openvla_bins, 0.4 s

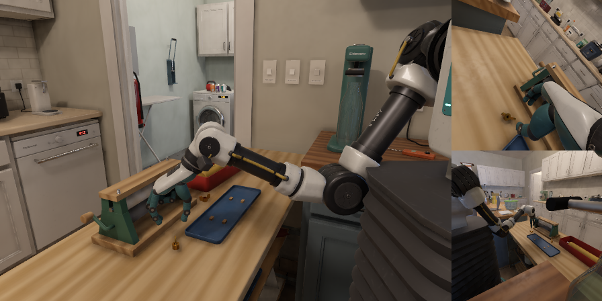R -134 166 701, 1 96 29, -100 4 -9, 44, tips 15 17 124, 23 76 125, 6 76 125, -10 40 66, -21 39 60. Base. Camera 1243, 0 -96 -29

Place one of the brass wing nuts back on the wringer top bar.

134 147 126 128 120 125 117 128 128 128 128 128 128 128 128 128 128 128 128 128 128 128 128 128 128
